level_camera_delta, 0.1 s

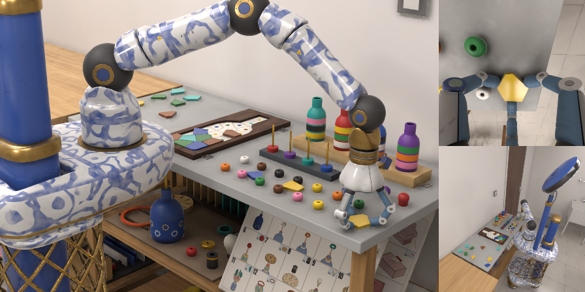R 297 707 1349, 0 100 1, 26 1 -97, 45, tips 0 -30 133, 26 15 133, -27 16 133. Base. Camera 708, 0 36 93, 100 0 0

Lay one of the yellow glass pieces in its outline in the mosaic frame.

R500501500500500500496t500499501i496498498m502498499 B500500500
